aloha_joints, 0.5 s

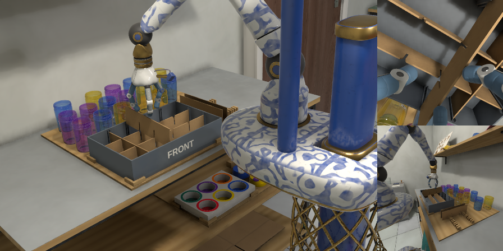R joints -11 31 19 106 -13 46 -53, 464 199 169, 0 0 -100, 1 100 0, 57, tips 0 -37 147, 32 19 147, -31 18 147. Torso joints 589. Base. Camera -712 1104 803, 66 -61 -43, -70 -72 -5
[-0.190, 0.535, 0.337, 1.847, -0.231, 0.800, -0.919, 0.40, 0.000, -0.037, 0.147, 0.032, 0.019, 0.147, -0.031, 0.018, 0.147, 0.589, 0.000, 0.000, 0.000]

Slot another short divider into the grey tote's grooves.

[-0.219, 0.631, 0.301, 1.868, -0.276, 0.684, -0.882, 0.41, 0.000, -0.037, 0.146, 0.032, 0.019, 0.147, -0.032, 0.019, 0.146, 0.589, 0.000, 0.000, 0.000]
